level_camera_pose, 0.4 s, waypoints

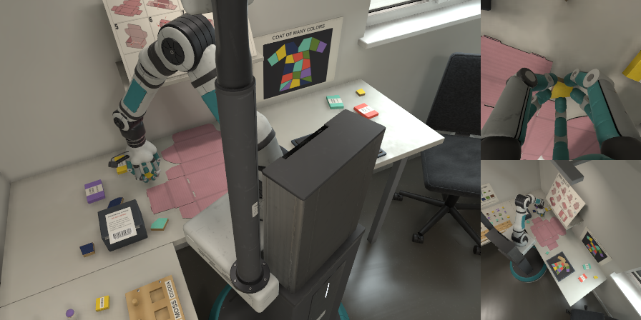R -373 840 843, 0 100 0, 17 0 99, 27, tips 0 -22 147, 20 -6 146, 13 18 148, -12 16 147, -21 -8 147. Base. Camera 1688, -4 68 73, 100 6 0
R407710461500600500517500599027t500500500i500500500m500500500r500500500l500500500 B500500500

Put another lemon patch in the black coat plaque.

R443710469500600500520500598012t500505498i495501498m494493497r504495497l505505498
